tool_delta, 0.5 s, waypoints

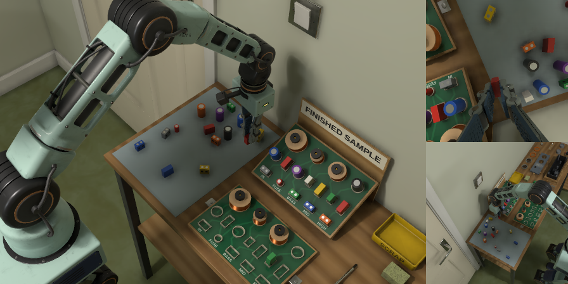R 86 1044 885, 0 100 1, -59 -1 81, 13. Base. Camera 1131, -1 77 63, 100 1 0

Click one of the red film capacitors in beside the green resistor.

R555390465500500496487 B500500500
